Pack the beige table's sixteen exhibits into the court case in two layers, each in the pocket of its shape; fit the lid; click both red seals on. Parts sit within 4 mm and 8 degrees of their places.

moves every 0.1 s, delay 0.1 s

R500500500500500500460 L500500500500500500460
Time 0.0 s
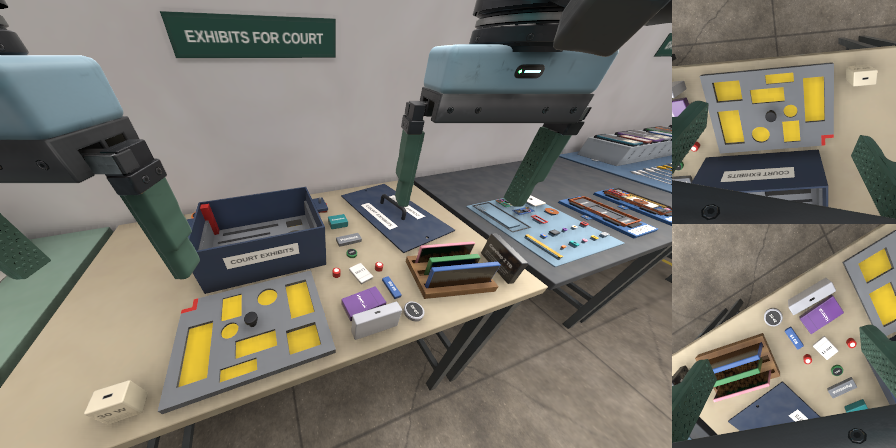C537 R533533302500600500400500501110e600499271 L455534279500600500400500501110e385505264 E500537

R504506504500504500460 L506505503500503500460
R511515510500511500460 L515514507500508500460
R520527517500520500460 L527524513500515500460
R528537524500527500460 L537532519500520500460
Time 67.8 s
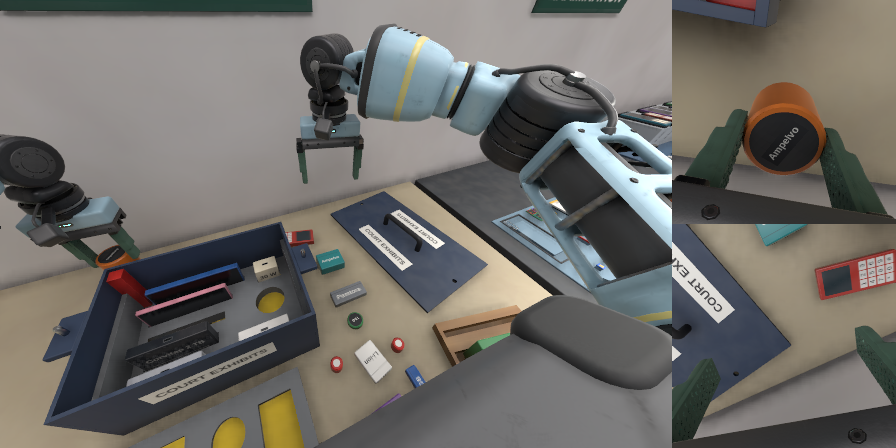C543 R498570361501600500401501487104e563526322 L388590320499600500406499466055e382535244 E477543

L527452495
L528466495
L531479495
L540490494
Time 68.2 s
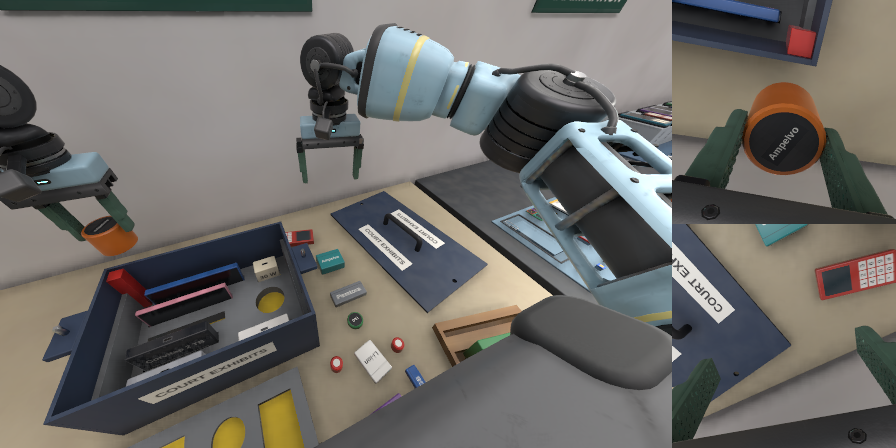C543 R498570361501600500401501487104e563525322 L400570318499600500406499466055e384525244 E477543

L551496492e508493506
L558499490e510492507
L559501490e514493512
L555506490500500499500e514497513
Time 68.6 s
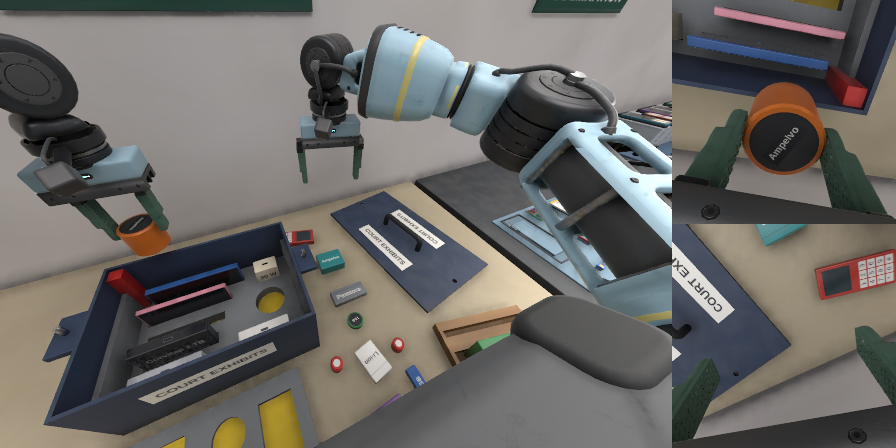C543 R498570361501600500401501487104e563526322 L421567314499600500406499466055e388522247 E477543

L549511491e514501514
L547522491e514506515
L547532492e516509517
L545537492
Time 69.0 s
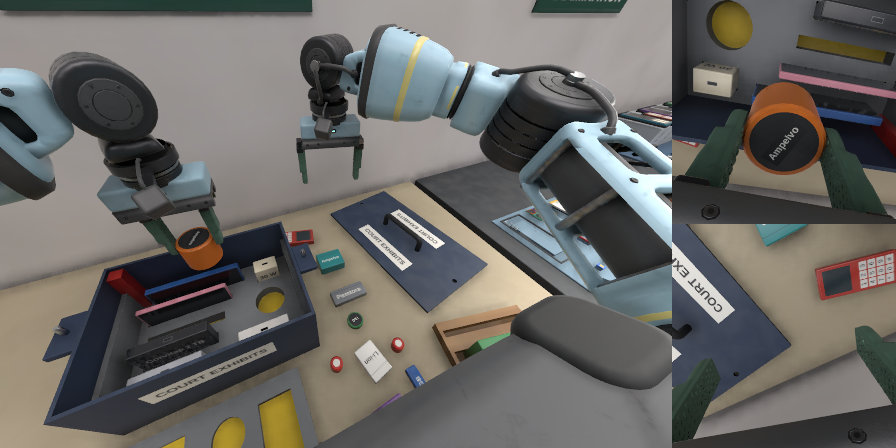C543 R498570361501600500401501487104e563526322 L444573310499600500406499465055e394522253 E477543

L541537493
L529532495
L518527497
L511520498
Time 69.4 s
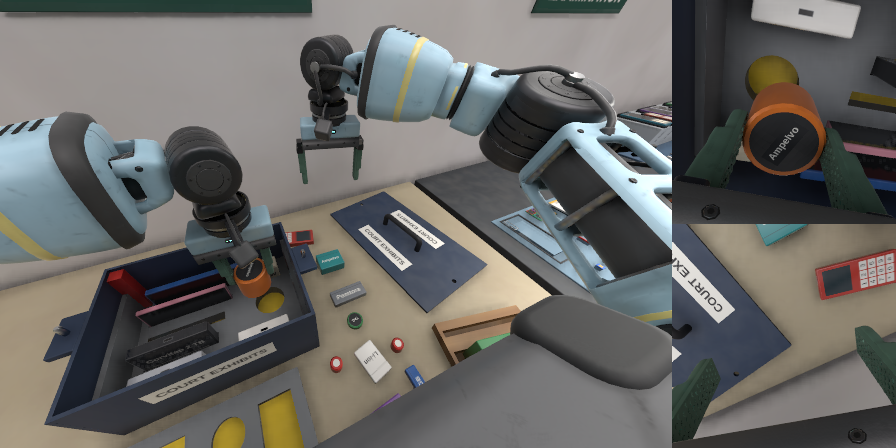C543 R498570361501600500401501487104e563526322 L462589307499600500406499465055e402529260 E477543

L507514499
L503507499
hold
hold
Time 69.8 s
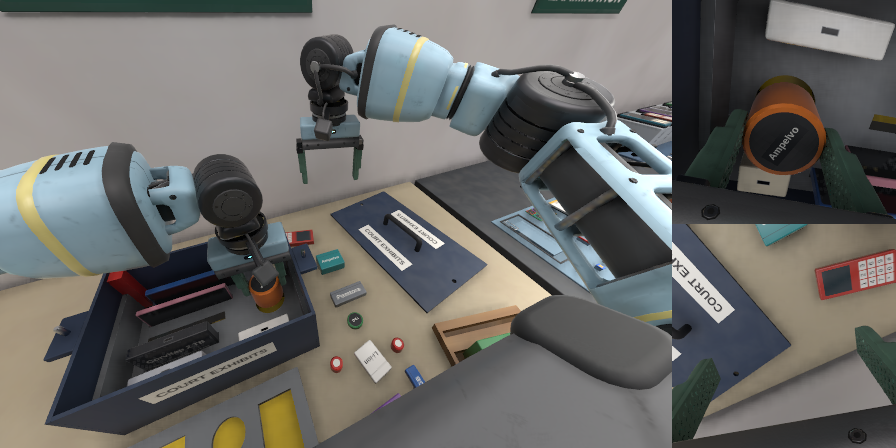C543 R498570361501600500401501487104e563526322 L465596307500600500406500466055e404532262 E477543

hold
hold
L499505500
L499510500e499503500
L500510500e499503500
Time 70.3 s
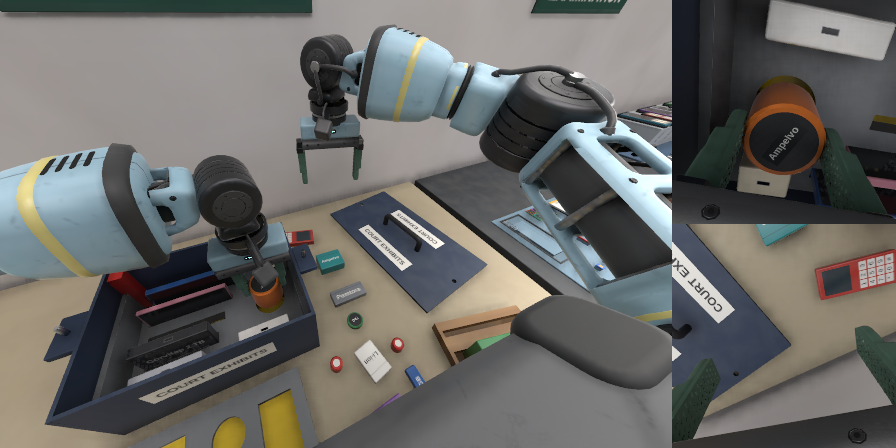C543 R498570361501600500401501487104e563526322 L465597307500600500406500466055e403533262 E477543

L500506500e501502501
L500505500e500501500
L500506500
hold
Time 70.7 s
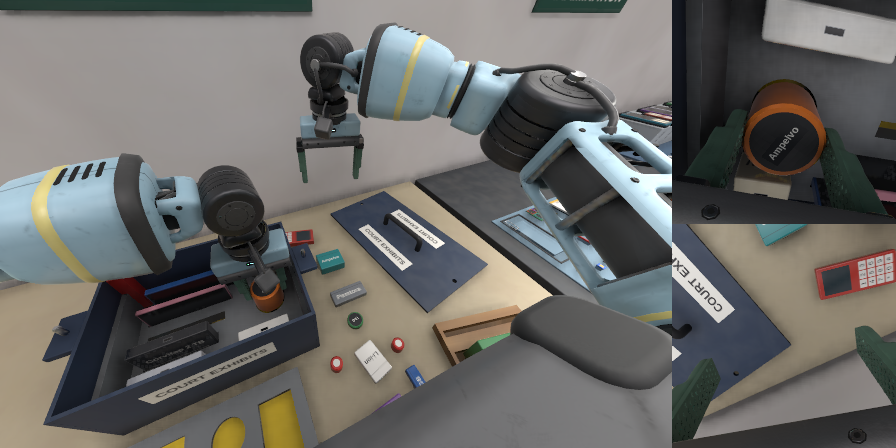C543 R498570361501600500401501487104e563525322 L465600307500600500406500466055e403534263 E477543

hold
hold
hold
L500500500
L500503500
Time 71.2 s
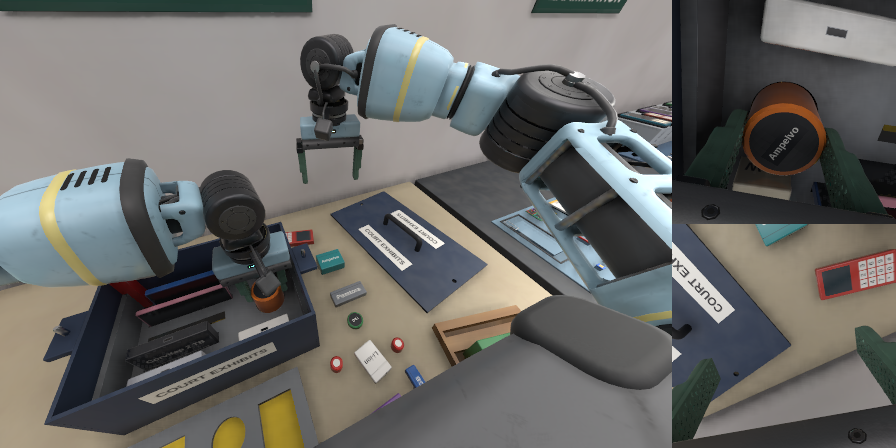C543 R498570361501600500401501487104e563526322 L465601307500600500406500466055e404534263 E477543

L500509500
L500510500
L500507500
L500503500500500500510
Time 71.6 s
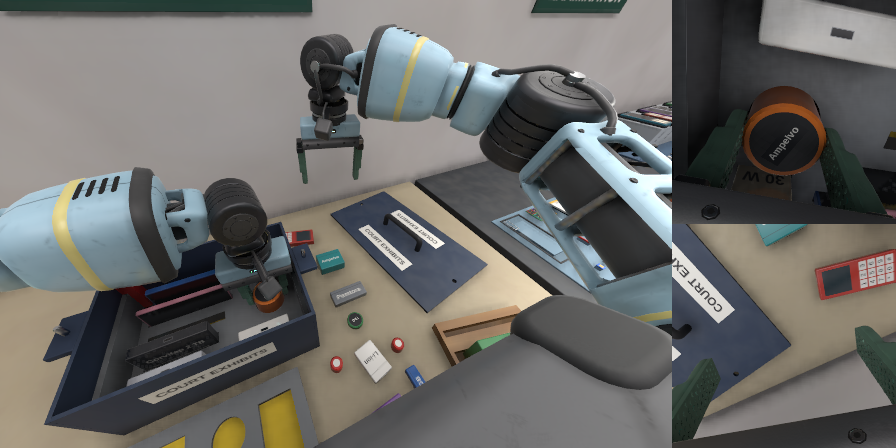C543 R498570361501600500401501487104e563526322 L465605307500600500406500466055e404536263 E477543

L500501500500500500506
hold
hold
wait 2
L500494500
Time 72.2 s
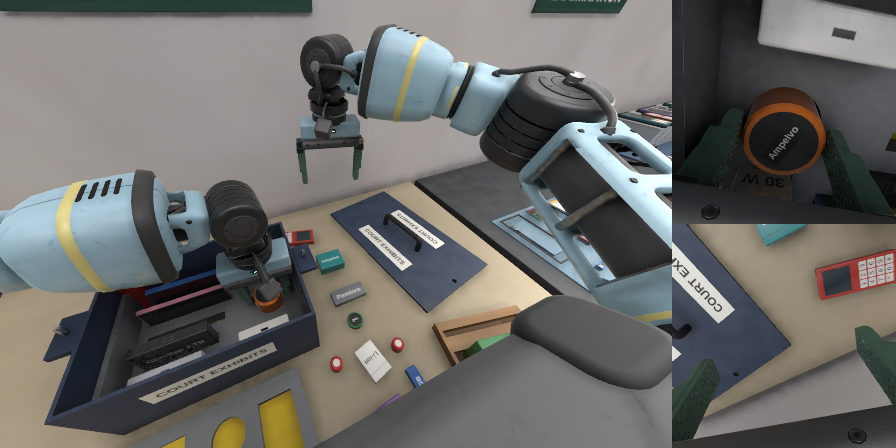C543 R498570361501600500401501487104e563526322 L465605307500600500406500466061e404537263 E477543

L500484500
L500470499
L501457499500501500500e500477496
L503453499500504500500e503475496
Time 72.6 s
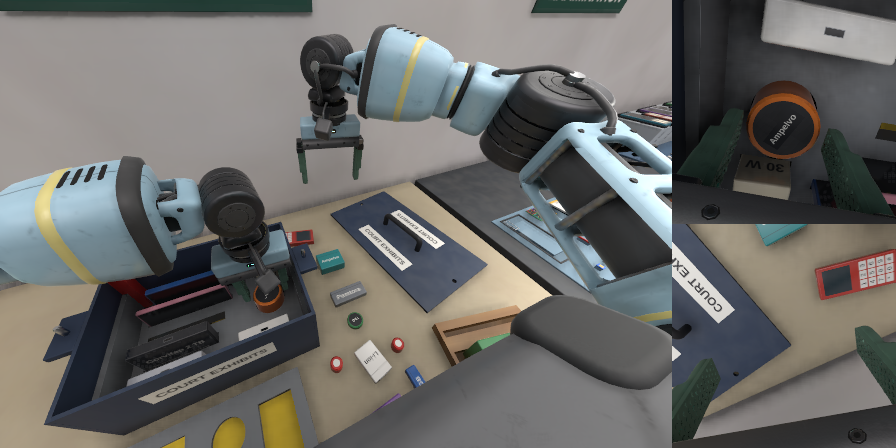C543 R498570361501600500401501487104e563526322 L465598307500600500406500466061e403533262 E477543

L506455499500507500500e505477497
L510466499500512500472e508483500
L514478498499518500500
L521486497499525500500
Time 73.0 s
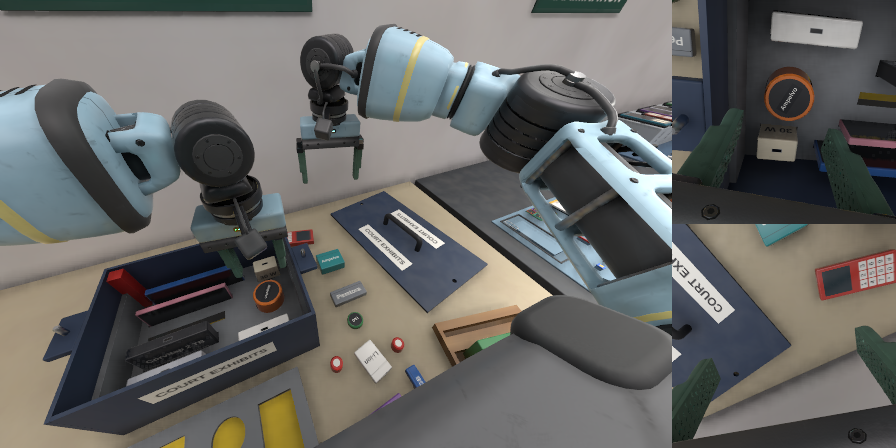C543 R498570361501600500401501487104e563526322 L467579306500600500403500476061e405523261 E477543

L527492497500534500500
L532493497501539500500
L534493496500542500500e525500511
L535495495500543500500e526499510
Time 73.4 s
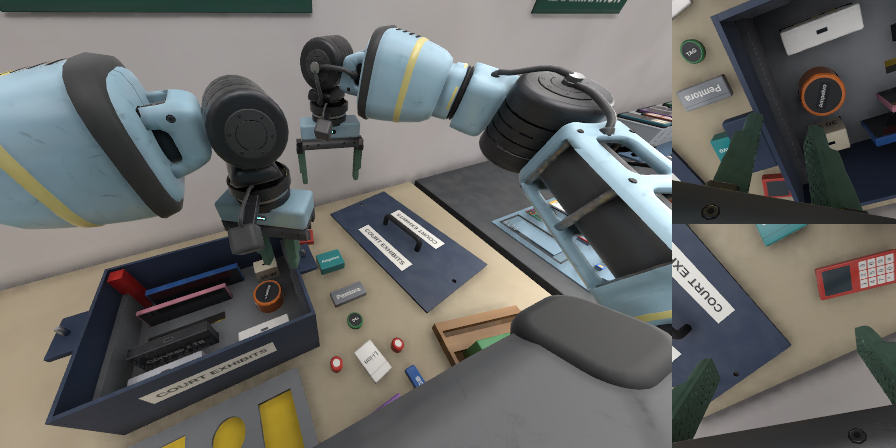C543 R498570361501600500401501487104e563526322 L479574305500600500403500525033e413523265 E477543

L534499496500543500500e526503510
L532506496500540500500e525508510
L529516496500537500500e524512510
L525525497501533500500e519516509
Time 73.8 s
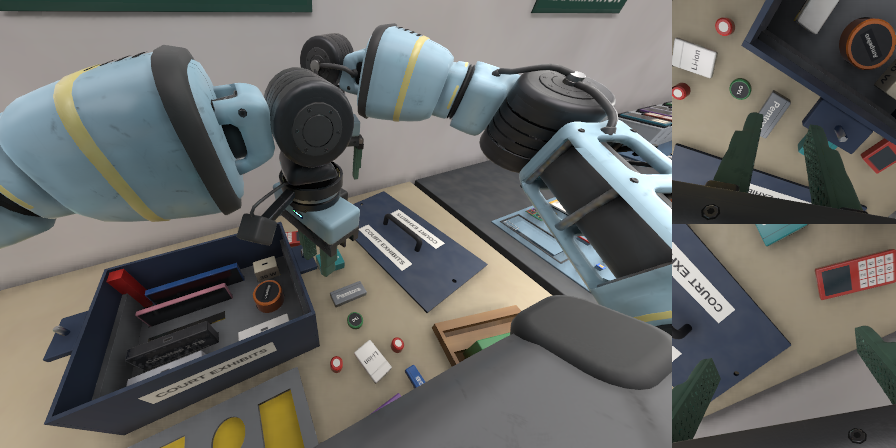C543 R498570361501600500401501487104e563526322 L494574303500600500437500578033e425524270 E477543

L522532498501528500500e516518507
L517531498500521500500
L510521499500513500500
L505511499500507499500
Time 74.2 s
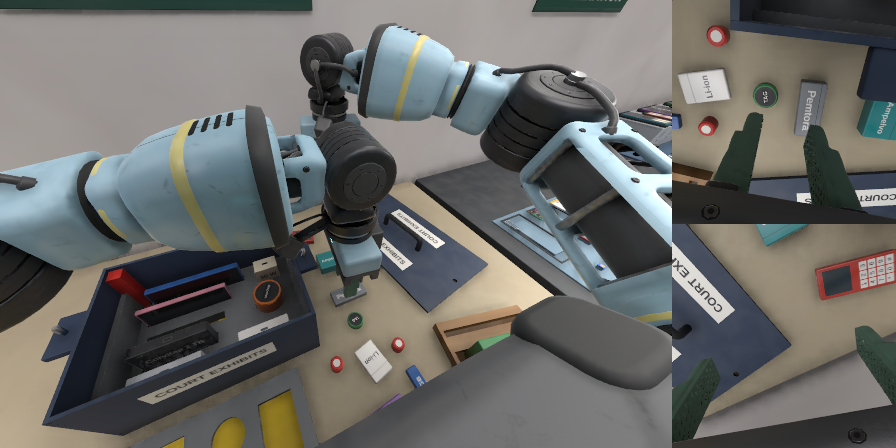C543 R498570361501600500401501487104e563525322 L503586302499600500475500597033e433531273 E477543

L502505499
L500501500
hold
hold
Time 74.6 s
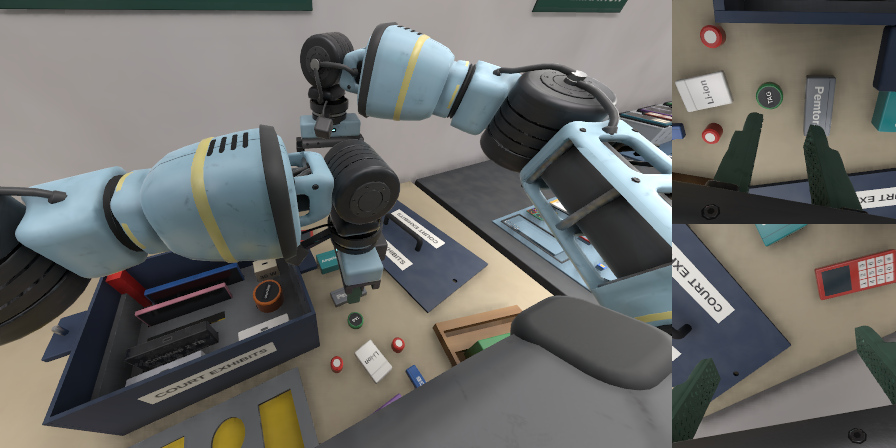C543 R498570361501600500401501487104e563525322 L505589301500600500481500598033e434534274 E477543

hold
L500500500
B498498500
B494493500
B491488501
B487483501
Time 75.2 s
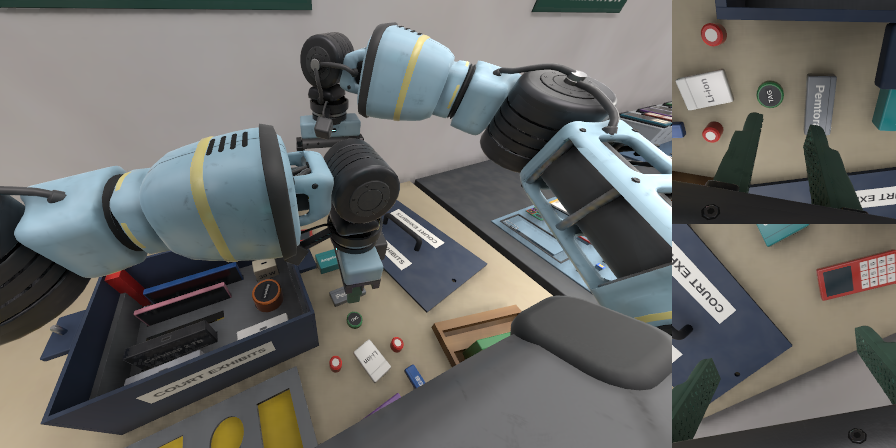C543 R498570361501600500401501487104e564525322 L505589301501600500481500598033e434534273 E477543

B484478501
B481474501
B478471501
B476468501
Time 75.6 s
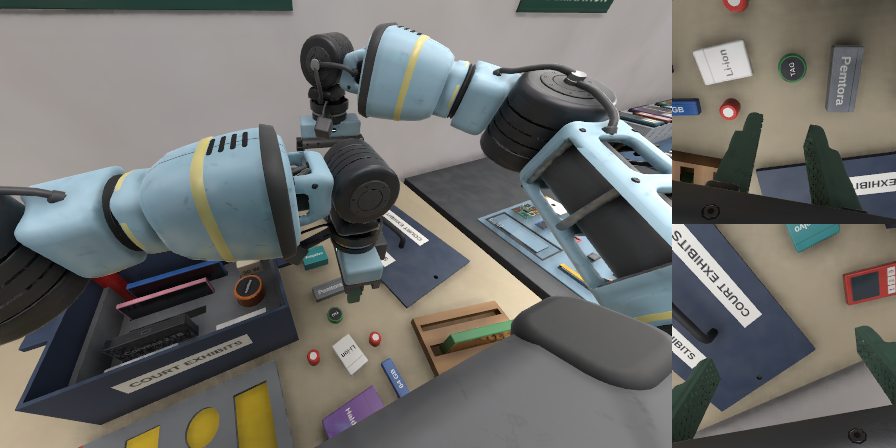C543 R498570361501600500401501487104e563525322 L505589301500600500481500598033e434534273 E477543

B475466501
B474465502
B473464502
B473464502
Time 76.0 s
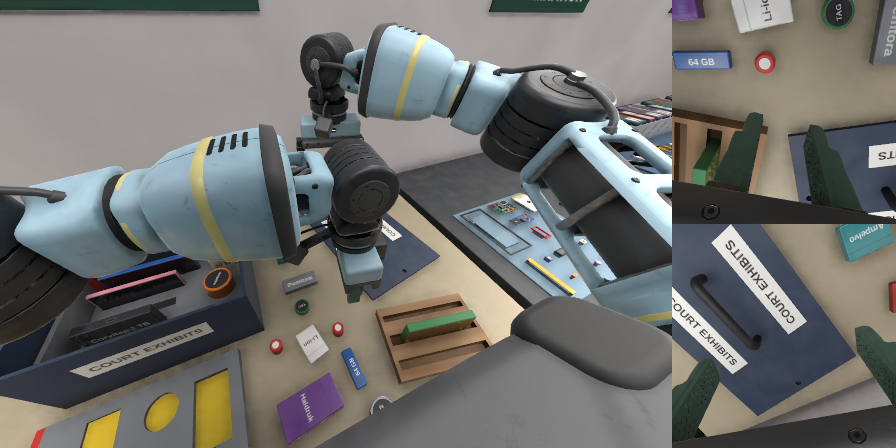C543 R498570361501600500401501487104e563525322 L505589301500600500481500598033e433534273 E477543

B473464501
B474466501
B476468501
B478470501
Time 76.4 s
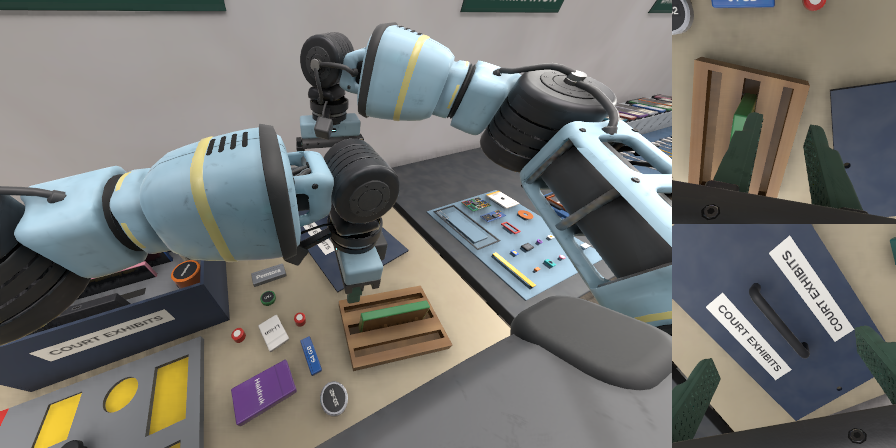C543 R498570361501600500401501487104e563525322 L505589302500600500481500598033e433534274 E477543

B480473501
B483478501
B487482501
B490487501
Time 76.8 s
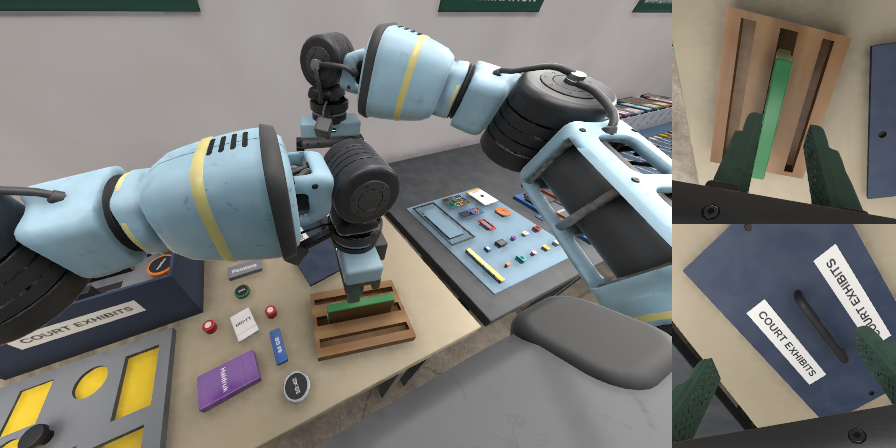C543 R498570361500600500401500487104e562525322 L505589302500600500481500598033e433534274 E477543

B494492501
hold
hold
hold
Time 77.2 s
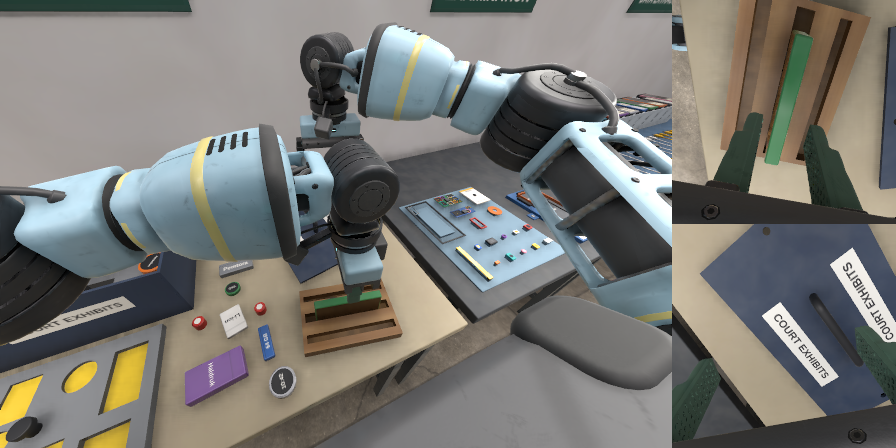C543 R498570361500600500401500487104e562525322 L505589302500600500481500598033e433534274 E477543

hold
hold
E502500
E517500
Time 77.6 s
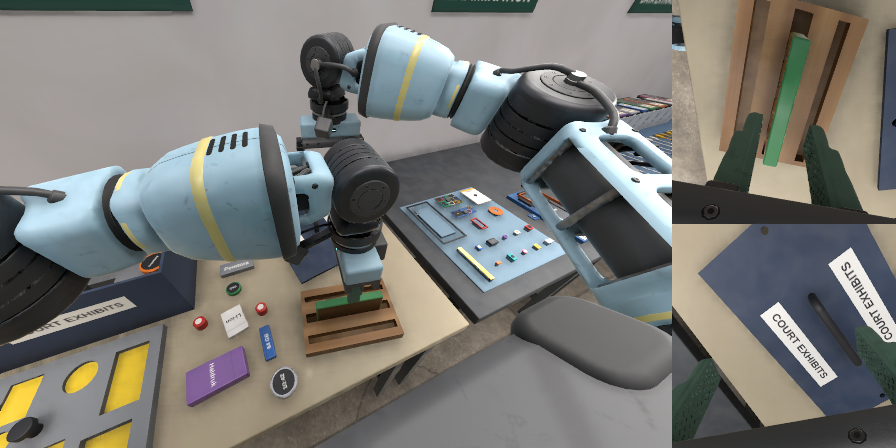C543 R498570361501600500401501487104e563525322 L505589302500600500481500598033e433534274 E477543

E545500
E576500
E594500
E592500
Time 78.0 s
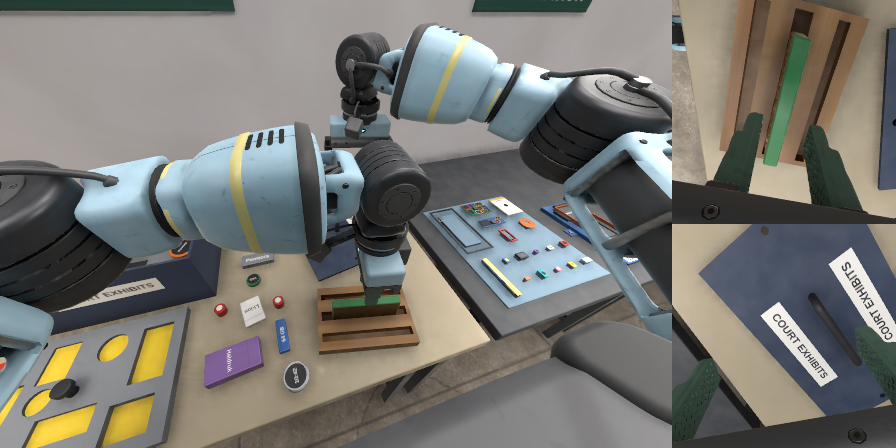C543 R519570359501600500400501503104e577525311 L516589300500600500497500600033e441534283 E486543

E567500
hold
hold
hold
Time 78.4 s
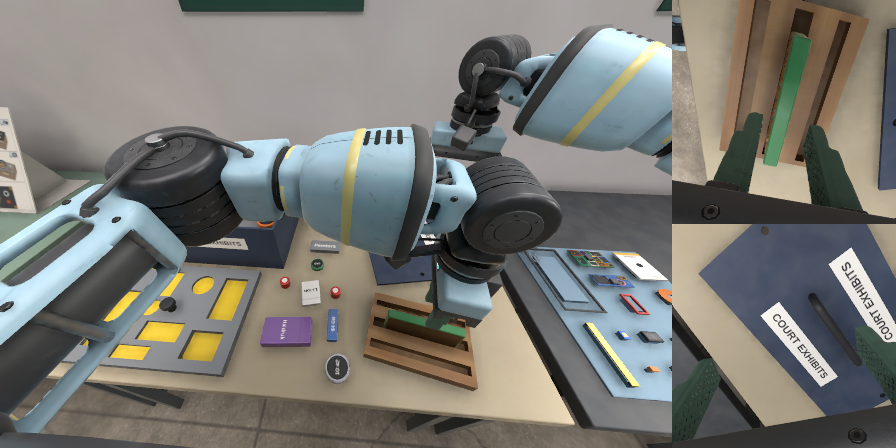C543 R560570346501600500406501535104e599525282 L538589291500600500529500596033e462534299 E505543

hold
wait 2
L500502500
L500511500
L500520500
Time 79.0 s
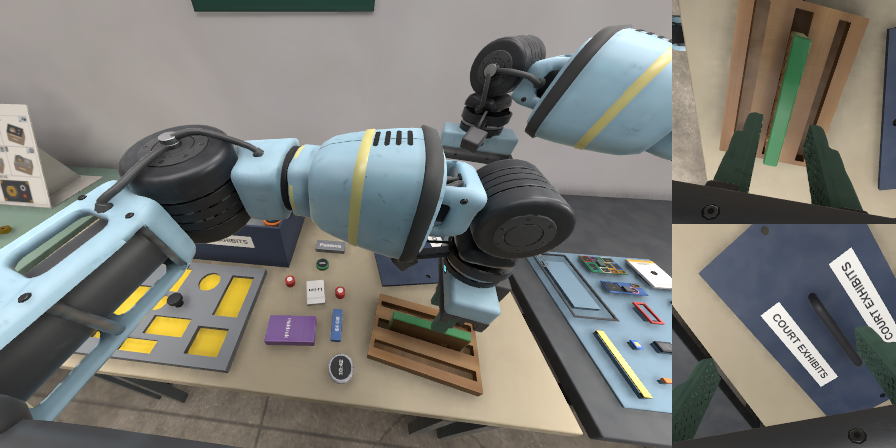C543 R562570345501600500407501536104e600525280 L539589290500600500531500595033e463534300 E506543

L500525500
L501524500
L501519500
L500512500
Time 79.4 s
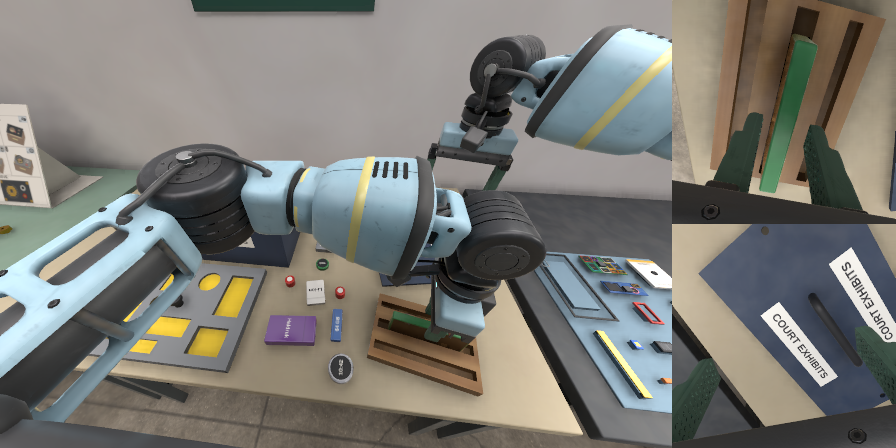C543 R562570345501600500407501536104e600525280 L539599290500600500531500595033e464539300 E506543

L499506500
hold
hold
L501499500500500501475
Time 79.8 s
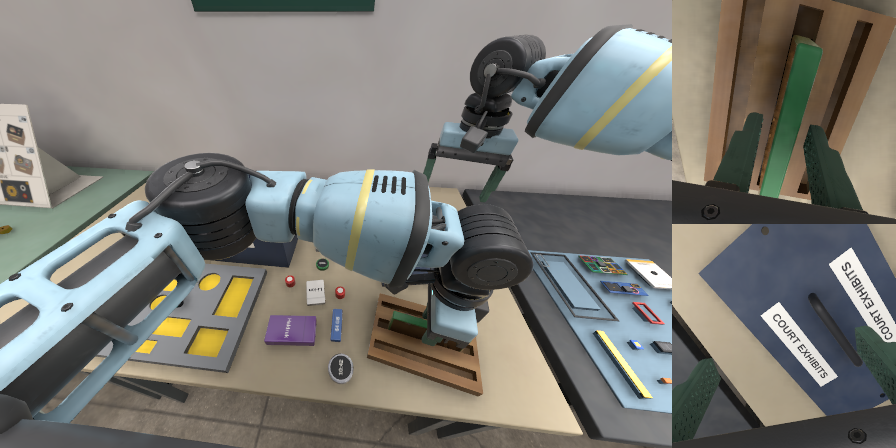C543 R562570345501600500407501536104e600525280 L539602290500600500531500595033e464541300 E506543

hold
L500500500
hold
hold
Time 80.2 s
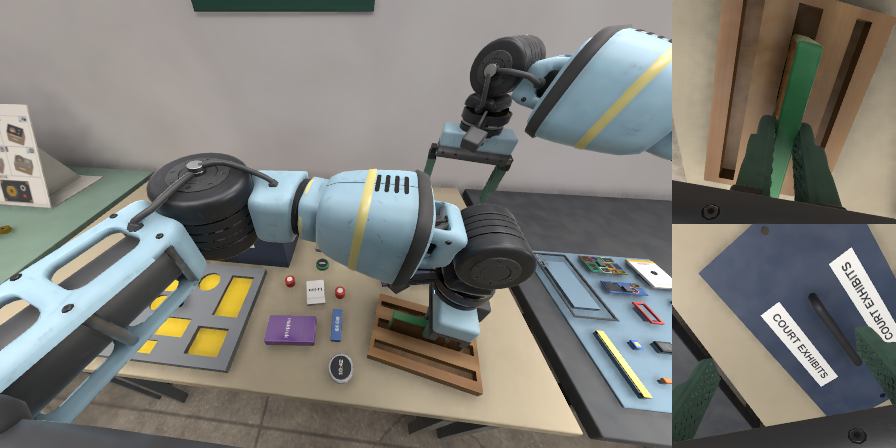C543 R562570345501600500407501536104e600525280 L539602290499600500531500595015e464541300 E506543

hold
hold
hold
L499501500
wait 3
L499492500
L498482501e497487500
L495474504
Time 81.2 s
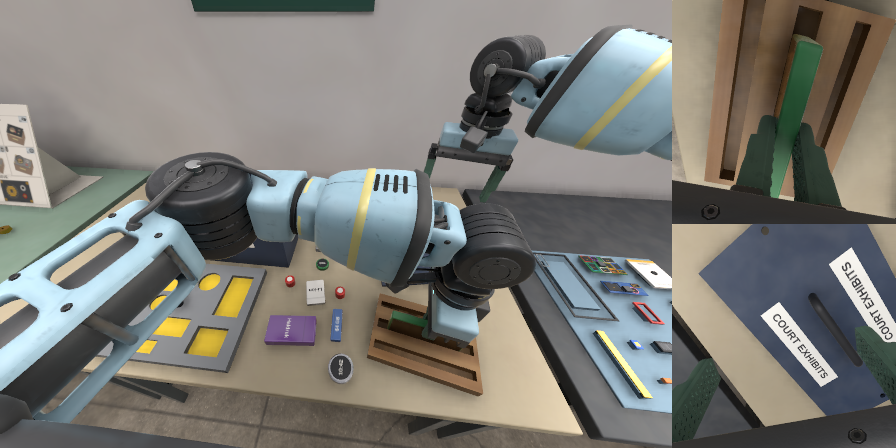C543 R562570345501600500407501536104e600525280 L539601290499600500531501595015e464541300 E506543

L489471508
L476473515500499500500
L464475522500498500500
L455475526500498500500e454486507
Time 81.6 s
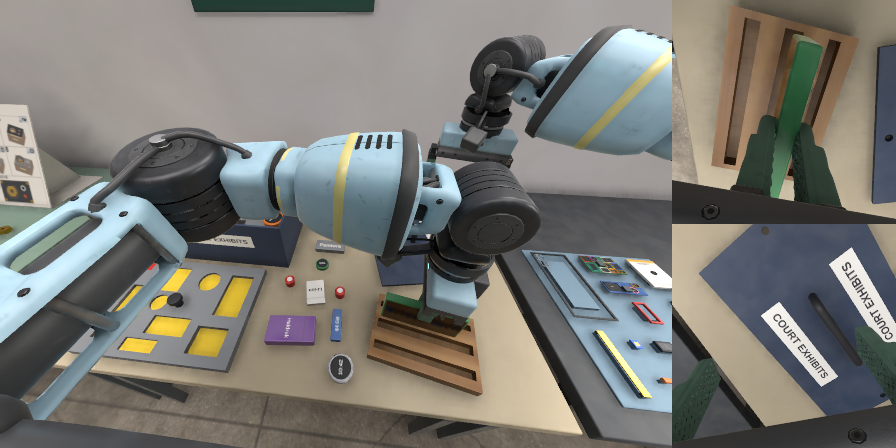C543 R562570345500600500407501536104e600525280 L533590294499600500530500595015e457534302 E506543

L452474528500498500500e453485504
L451473529500497500500
L452474530500497500500
L452475530
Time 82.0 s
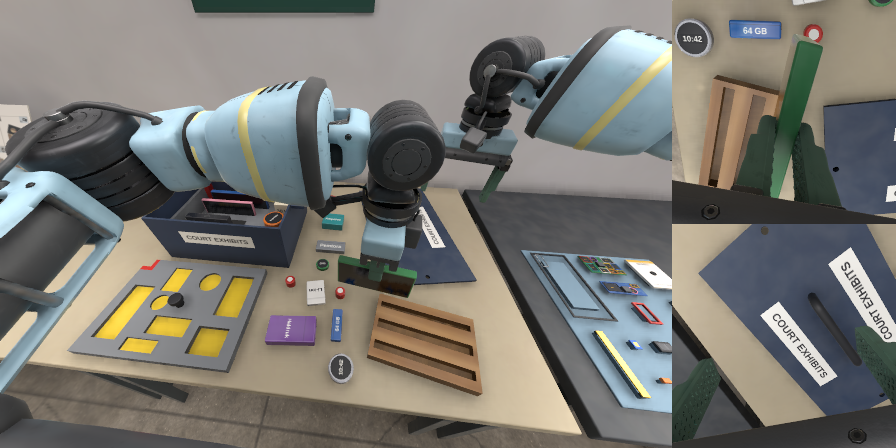C543 R562570345500600500407501536104e600526280 L513579306500600500527500596015e436529304 E506543

L452474531500498501500
L452475532500497500500e464491492
L452480531500498500500e465491490
L450488533500498500500
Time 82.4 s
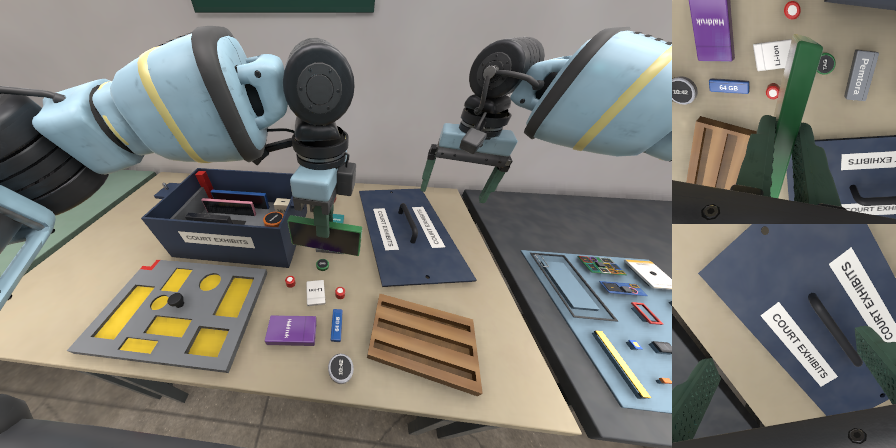C543 R562570345501600500407501536104e600526280 L491568320500600499523501597015e418526301 E506543

L448495534500497501500
L447499534501497501500
L447500534501497500500
L447502534e479504492
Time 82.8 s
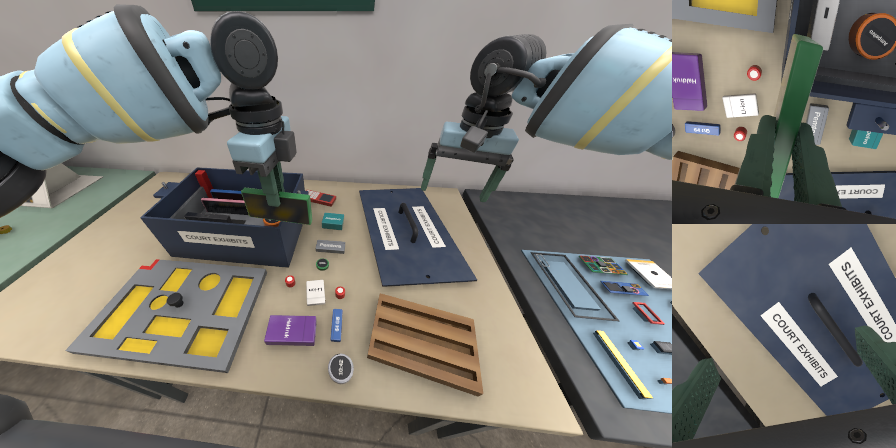C543 R562569345501600500407501536104e600525280 L469564334500600500520501598015e404527297 E506543

L449505533500498500500e482504492
L450512533500497501500e486505493
L451519533500497501500
L452523532501498500500
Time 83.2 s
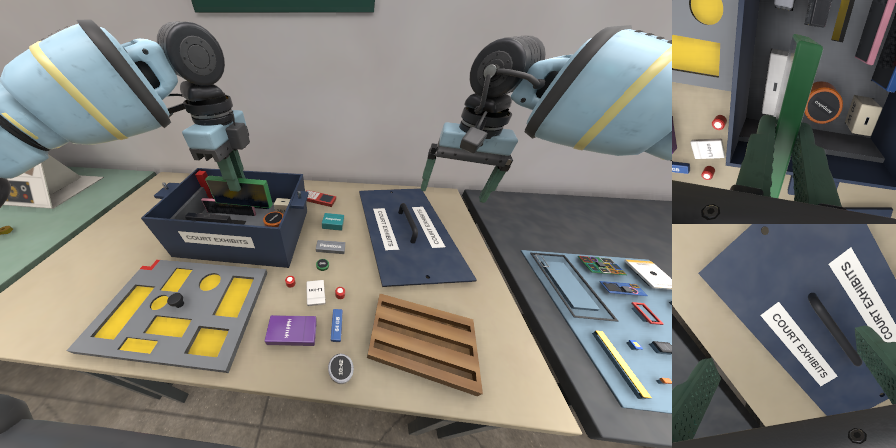C543 R562570345501600500407501536104e600525280 L445567349500600499516501599015e396529294 E506543

L454523530501498500500
L462527524
L472529519501498500500
L483530513
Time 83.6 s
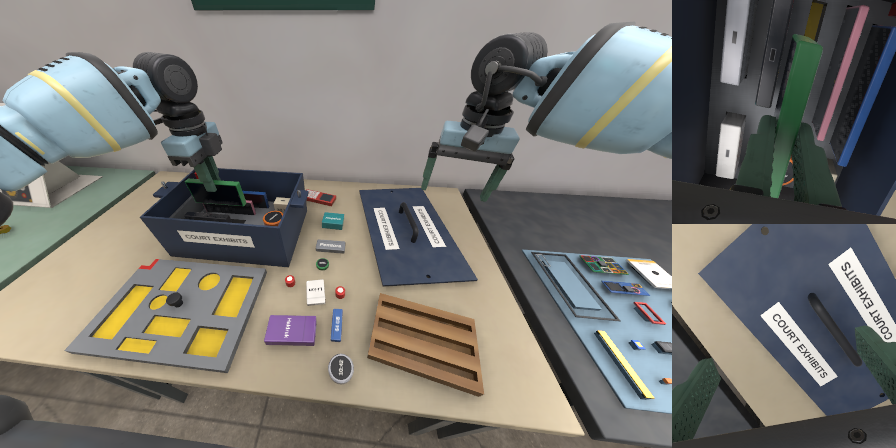C543 R562569345501600500407501536104e600525280 L426578361500600499513501599015e394535293 E506543

L489528508e500509501
L494522505
L497515503
L499509501
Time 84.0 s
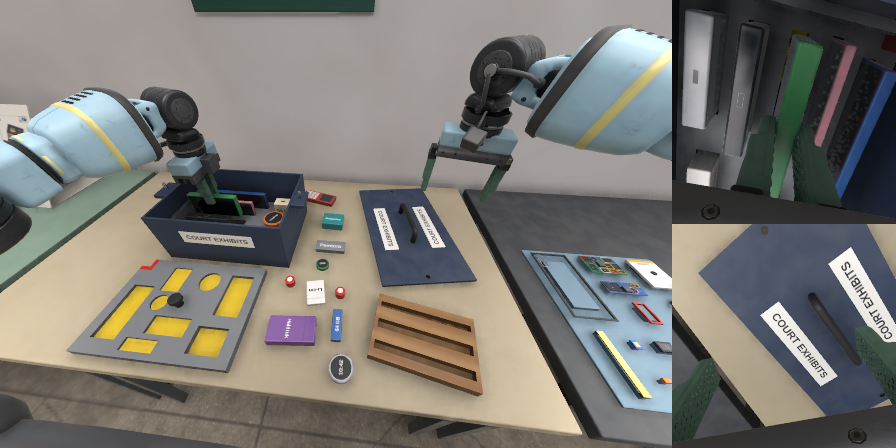C543 R562570345501600500407501536104e600525280 L419590366500600500512500599015e393540294 E506543

hold
hold
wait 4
L501499500
hold
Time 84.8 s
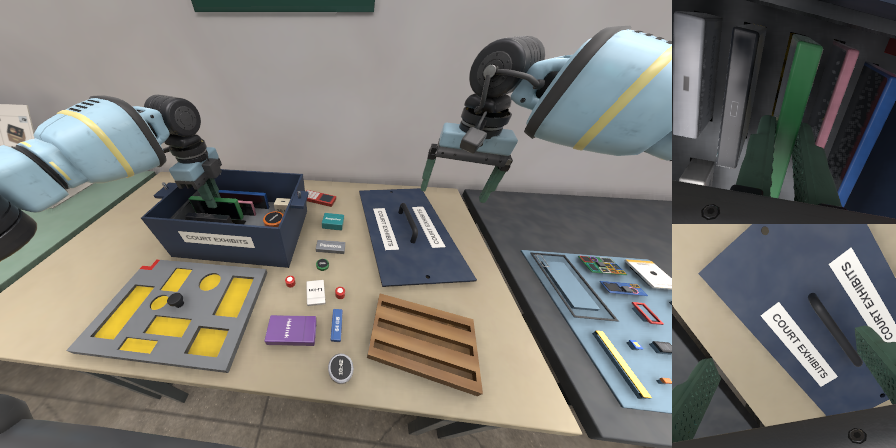C543 R562570345501600500407501536104e600525280 L419593366500600500512500599015e393541294 E506543

hold
hold
L500503499500500504500
L500508499500500506500
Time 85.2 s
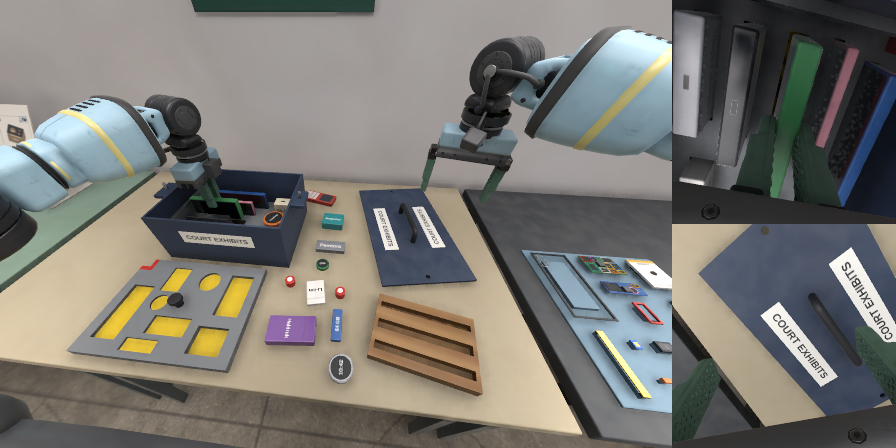C543 R562570345501600500407501536104e600526280 L419593366499600500512500599015e394541294 E506543

L501509499500500504500
L500508500
L501504500
L503501500
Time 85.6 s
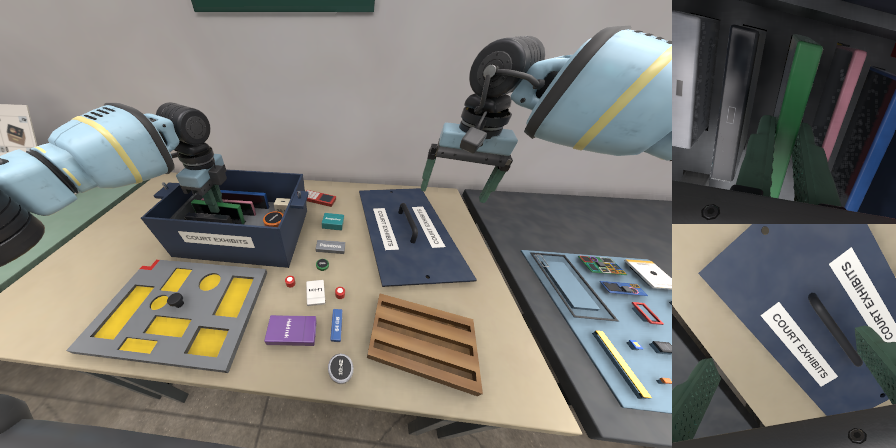C543 R562570345501600500407501536104e600525280 L419597366494600500512501599015e394542294 E506543

L502502500500500497500
L499504500500499495500
L498503500500499496500
L499501500
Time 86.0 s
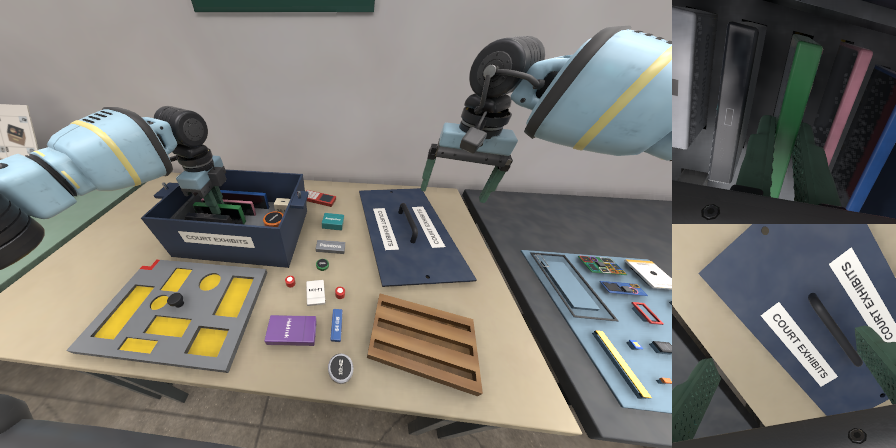C543 R562570345501600500407501536104e600525280 L420598366499600500511500599015e394544294 E506543

hold
hold
L499502500
L499506500
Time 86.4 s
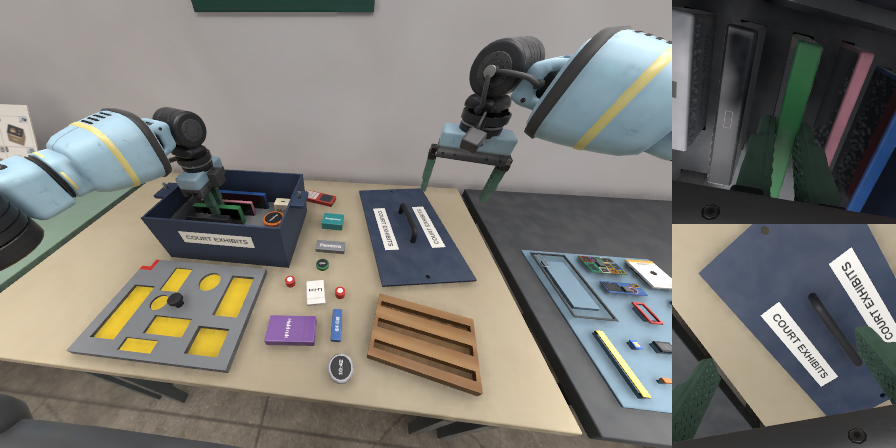C543 R562570345501600500407501536104e600526280 L419598366499600500511500599015e393544294 E506543

L499508500
L500507500
L500505500
L500504500500501500510
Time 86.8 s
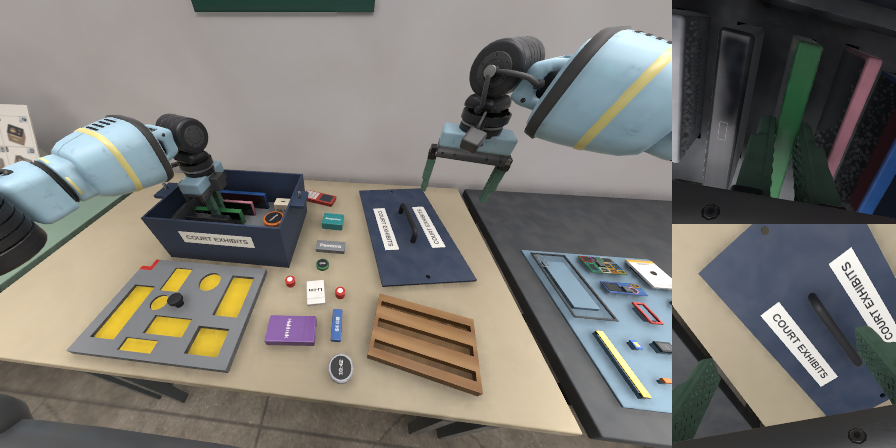C543 R562570345501600500407501536104e600525280 L419602366499600500511500599015e393545294 E506543

L500502500500501500506
hold
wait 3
L500499500
L500490500
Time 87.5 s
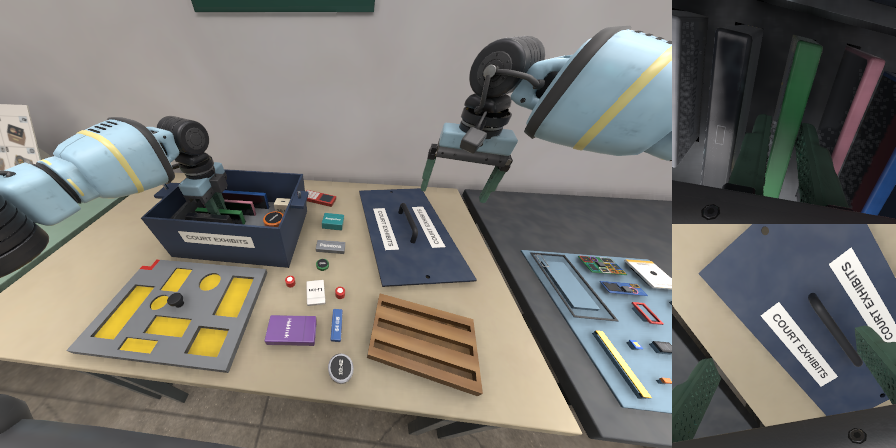C543 R562570345501600500407501536104e600526280 L419602366499600500512500599021e393546294 E506543

L500479499500499500500
L500470495500497500500
L500465490500494500524e491482493
L499465478500486500500
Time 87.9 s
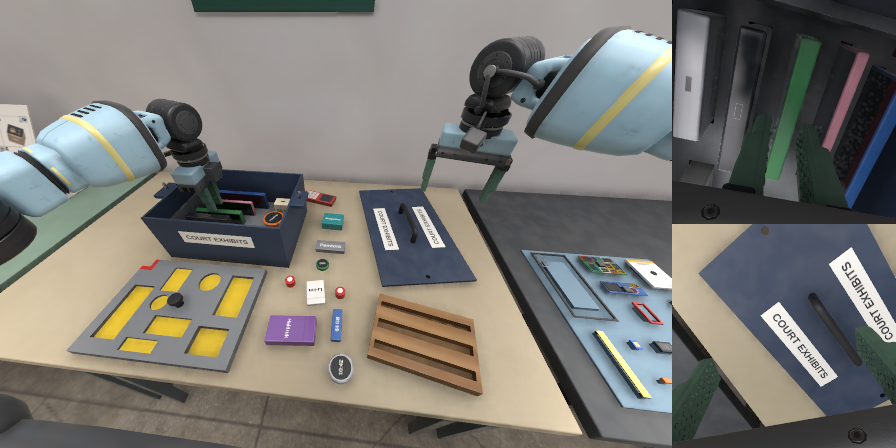C543 R562570345501600500407501536104e600525280 L419592364499600500509500600023e392543293 E506543

L499467467499479500500
L499472460499476500500
L499479457500474500500
L499488451500469499500e469495471
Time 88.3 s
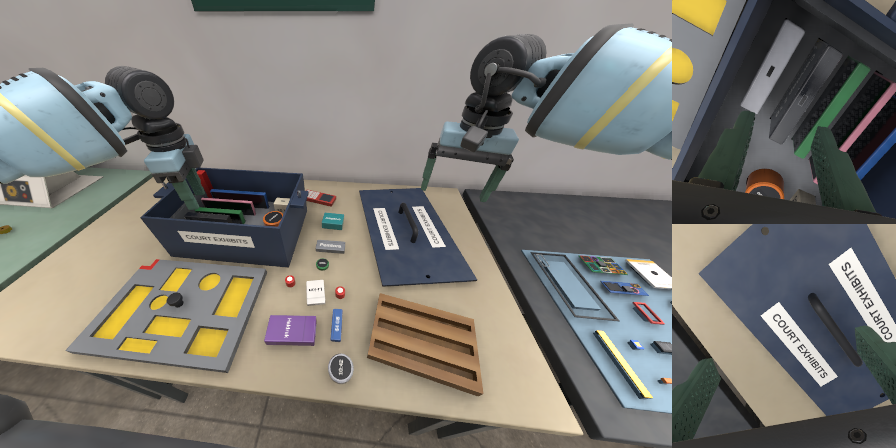C543 R562569345501600500407501536104e600525280 L419578350499600500477500597045e383536286 E506543

L499497447499466499500
L499505449499468499500
L499512454499471500500
L498523456499473500500
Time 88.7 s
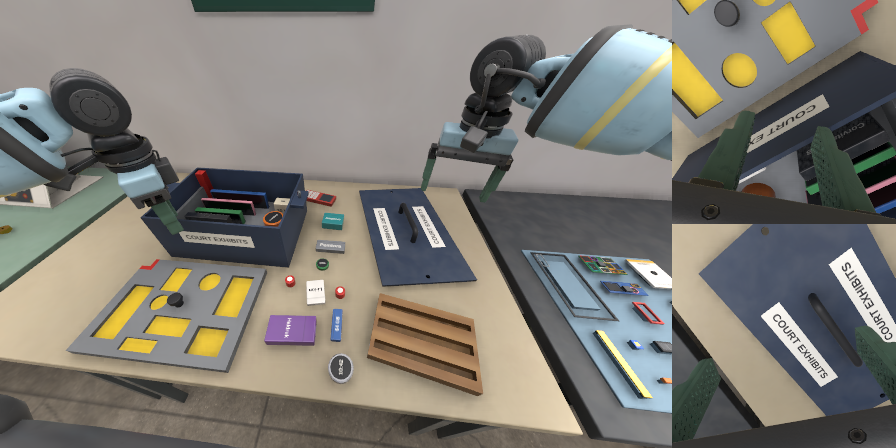C543 R562570345501600500407501536104e600525280 L419578328499600501435499576045e370536273 E506543

L498532458499474499500
L499533462499476499500
L499529468499480499500
L500521478500486500500
